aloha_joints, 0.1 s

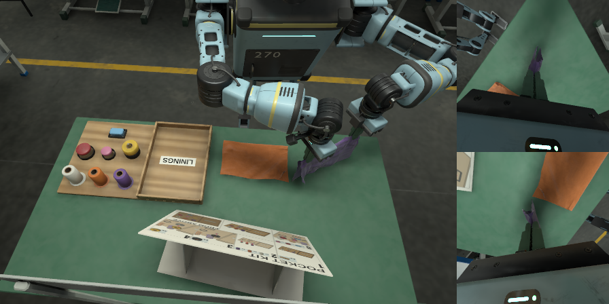R joints 117 2 -91 76 93 -89 -43, 501 55 159, 0 1 -100, -89 -45 0, 2. L joints 109 53 -81 123 90 -96 7, 412 222 157, 1 0 -100, 89 45 1, 2. Torso joints 435. Base. Camera 947 -206 920, -52 1 -85, 1 100 0
[1.898, 0.922, -1.420, 2.153, 1.568, -1.670, 0.123, 0.02, 2.034, 0.036, -1.589, 1.332, 1.628, -1.561, -0.745, 0.02, 0.435, 0.000, 0.000, 0.000]

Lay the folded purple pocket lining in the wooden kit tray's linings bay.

[1.951, 0.854, -1.433, 2.161, 1.611, -1.680, 0.361, 0.00, 2.067, 0.031, -1.594, 1.257, 1.653, -1.574, -0.981, 0.00, 0.434, 0.000, 0.000, 0.000]
